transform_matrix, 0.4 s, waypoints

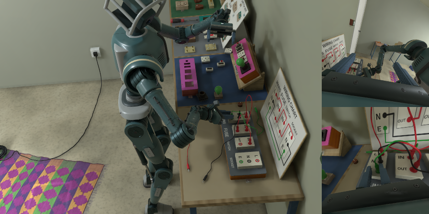R 455 -136 898, 85 29 -43, 32 -95 1, 22. L 432 59 1230, -15 -99 -7, -98 14 14, 110. Base. Camera 200 -1568 2320, -5 73 -68, 100 -2 -9
right matrix: 0.405 0.325 0.855 0.455 0.146 -0.946 0.290 -0.136 0.903 0.008 -0.430 0.898; gripper: 0.022
left matrix: 0.126 -0.980 -0.153 0.432 -0.090 0.142 -0.986 0.059 0.988 0.138 -0.070 1.230; gripper: 0.110
base: 0.000 0.000 0.000

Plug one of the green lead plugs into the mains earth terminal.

right matrix: 0.402 0.338 0.851 0.416 0.140 -0.941 0.307 -0.143 0.905 -0.004 -0.425 0.947; gripper: 0.021
left matrix: 0.125 -0.980 -0.153 0.431 -0.089 0.142 -0.986 0.059 0.988 0.137 -0.070 1.230
